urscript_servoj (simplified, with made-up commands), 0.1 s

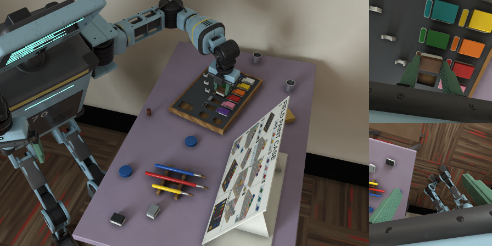R joints 155 44 -85 108 -56 109 -78, 404 -201 325, 0 0 -100, -52 -85 0, 110. L joints 107 96 -81 103 -95 95 -67, 349 601 48, -14 12 -98, 96 27 -10, 37. Torso joints 358. Base. Camera 1124 -297 1060, -52 47 -71, 68 74 -1
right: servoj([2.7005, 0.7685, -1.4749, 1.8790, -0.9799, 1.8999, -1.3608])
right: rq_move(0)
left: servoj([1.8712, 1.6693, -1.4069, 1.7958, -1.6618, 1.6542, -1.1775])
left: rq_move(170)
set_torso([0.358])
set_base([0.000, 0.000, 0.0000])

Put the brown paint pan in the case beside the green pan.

left: servoj([1.8645, 1.6666, -1.4122, 1.7946, -1.6629, 1.6408, -1.1759])
left: rq_move(193)
set_base([0.000, 0.000, -0.0001])
